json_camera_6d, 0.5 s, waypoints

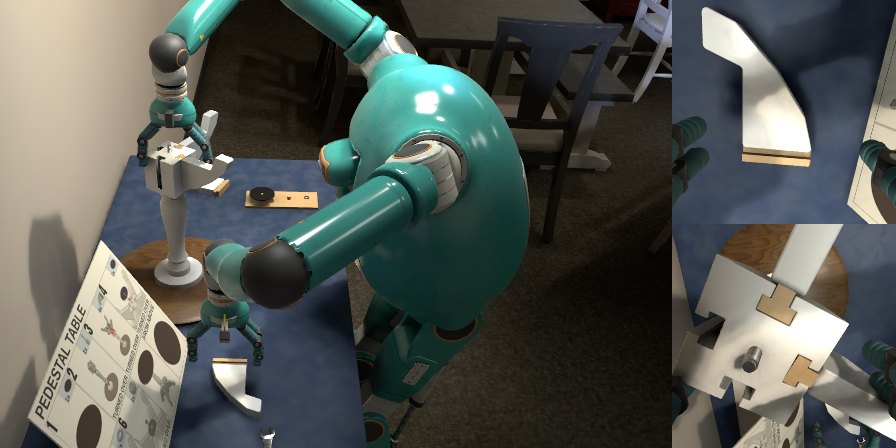R -330 -128 1431, -8 81 58, 100 4 8, 112, tips 0 -66 145, 12 60 147, -12 67 145. L -214 254 1347, -8 82 56, -99 -2 -11, 104, tips 0 61 145, 12 -60 147, -12 -60 146. Base. Camera 1059, 7 -82 -56
{"right": {"position": [-0.330, -0.128, 1.431], "rotation": [-0.037, -0.580, 0.814, 0.996, 0.044, 0.077], "gripper": 0.112, "thumb": [0.000, -0.066, 0.145], "index": [0.012, 0.060, 0.147], "middle": [-0.012, 0.067, 0.145]}, "left": {"position": [-0.214, 0.254, 1.347], "rotation": [0.076, 0.567, -0.820, -0.994, -0.019, -0.106], "gripper": 0.104, "thumb": [0.000, 0.061, 0.145], "index": [0.012, -0.060, 0.147], "middle": [-0.012, -0.060, 0.146]}, "base": [0.000, 0.000, 0.000]}

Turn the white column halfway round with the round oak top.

{"right": {"position": [-0.352, -0.130, 1.427], "rotation": [0.784, -0.296, 0.546, 0.615, 0.493, -0.616], "gripper": 0.095, "thumb": [0.000, -0.053, 0.146], "index": [0.012, 0.061, 0.147], "middle": [-0.012, 0.046, 0.148]}, "left": {"position": [-0.213, 0.254, 1.347], "rotation": [0.076, 0.567, -0.820, -0.994, -0.018, -0.105], "gripper": 0.105, "thumb": [0.000, 0.061, 0.145], "index": [0.012, -0.060, 0.146], "middle": [-0.012, -0.060, 0.146]}, "base": [0.000, 0.000, 0.000]}
